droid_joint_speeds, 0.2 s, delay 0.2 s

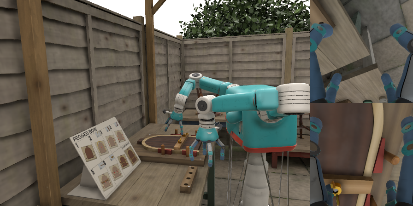R joints 95 69 -98 121 -103 78 31, 446 -306 122, 24 -25 -94, -74 -67 0, 126, tips 0 -72 123, 73 0 123, 0 73 123, -81 0 119. L joints 81 101 -77 125 -76 81 -140, 349 407 184, 0 -1 -100, -100 0 0, 102, tips 0 58 123, 57 0 123, 0 -58 123, -58 0 123. Torso joints 414. Base. Camera 522 1351 557, 3 -99 -15, -100 -2 -4

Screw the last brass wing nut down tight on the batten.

[-0.02, 0.21, -0.01, 0.32, -0.13, -0.05, -0.06, 0.00, 0.000, 0.000, 0.000, 0.000, 0.000, 0.000, 0.000, 0.000, 0.000, 0.021, 0.000, 0.013, 0.00, 0.01, 0.00, 0.00, 0.00, 0.00, -0.01, 0.19, 0.000, 0.000, 0.000, 0.000, 0.000, 0.000, 0.000, 0.000, 0.000, 0.000, 0.000, 0.000, -0.001, 0.000, 0.000, 0.00]
